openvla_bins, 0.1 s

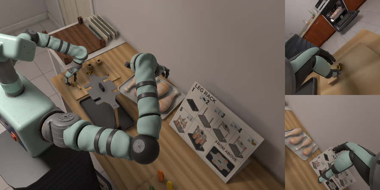R 60 -55 1099, 0 64 77, 67 -58 47, 81, tips 13 -10 103, 18 89 104, 3 90 105. L -433 -81 1646, 0 64 77, 71 -54 45, 27, tips 13 -20 104, 17 -59 105, 3 -59 105. Base. Camera 1262, 0 -64 -77

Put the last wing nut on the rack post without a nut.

128 128 128 128 128 128 255 128 128 128 128 128 128 128 128 128 128 132 132 128 128 128 85 128 128 128 128 128 128 128 128 128 128 128 128
